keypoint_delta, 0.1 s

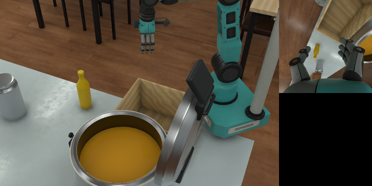R 11 864 1212, -6 100 -1, 16 0 -99, 72, tips 0 -46 122, 19 40 123, 0 40 123, -19 40 123. Camera 1302, -1 69 73, 100 1 0

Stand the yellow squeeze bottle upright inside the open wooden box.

R456523510499500490488500511t500508499i500495500m500495500r500495500
